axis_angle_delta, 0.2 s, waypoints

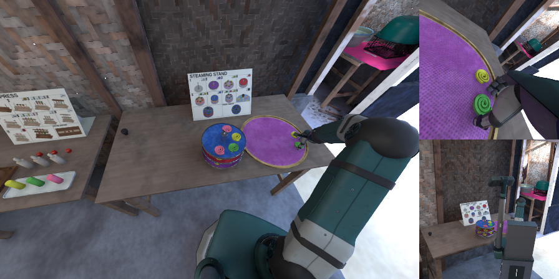R 677 -94 25, -1 0 -100, 98 -17 -1, 63, tips 15 8 125, 21 86 125, 4 86 125. Base. Head 24 53. Camera 8 203 709, 55 25 -80, 41 -91 0

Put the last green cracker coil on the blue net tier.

position: -0.1 0.0 -0.5; rotation: 0.20 -0.95 0.24 0.1; gripper: 6.4; thumb: 0.0 -0.1 0.0; index: 0.0 0.0 0.0; middle: 0.0 0.0 0.0
base: 0.0 0.0 0.0
